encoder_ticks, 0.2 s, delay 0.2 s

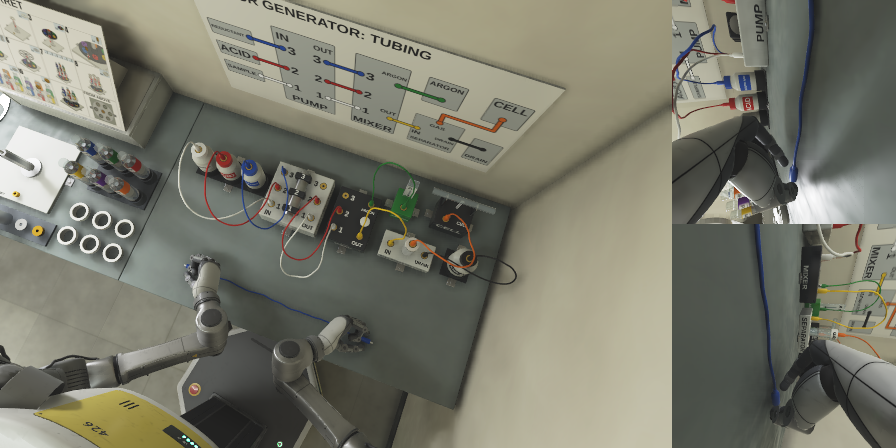R joints 14 29 -83 91 -35 -100 59, 407 -242 19, 12 -81 -57, 99 15 0, 14, tips 15 29 135, 16 71 135, 7 47 80, -11 43 71. L joints -15 11 -44 89 -64 -87 43, 336 271 20, -11 81 -57, -99 -13 0, 14, tips 15 -29 134, 16 -72 136, 7 -47 80, -11 -43 71. Torso joints 922. Base. Camera 399 -164 1231, 20 12 -97, 50 -87 0
2203,2379,1107,3085,1655,906,2718,14,15,29,135,16,71,135,7,47,80,-11,43,71,1878,2178,1543,3056,1320,1063,2540,14,15,-29,134,16,-72,136,7,-47,80,-11,-43,71,922,0,0,2048

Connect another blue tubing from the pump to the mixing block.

2210,2375,1096,3067,1664,912,2735,13,15,30,134,16,72,136,7,47,80,-11,43,71,1882,2176,1544,3035,1320,1072,2556,14,15,-29,134,16,-72,135,6,-47,80,-11,-44,70,922,0,0,2048
